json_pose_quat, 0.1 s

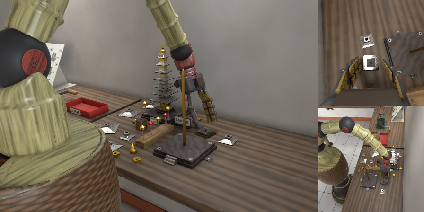R 649 -89 59, -7 -40 -91, -98 18 0, 71. Base. Camera -257 -604 514, 73 59 -35, 61 -79 -5
{"arm": {"position": [0.649, -0.089, 0.059], "rotation": [0.157, 0.627, -0.751, 0.134], "gripper": 0.071}, "base": [0.000, 0.000, 0.000]}

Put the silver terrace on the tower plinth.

{"arm": {"position": [0.649, -0.090, 0.039], "rotation": [0.158, 0.627, -0.751, 0.133]}}
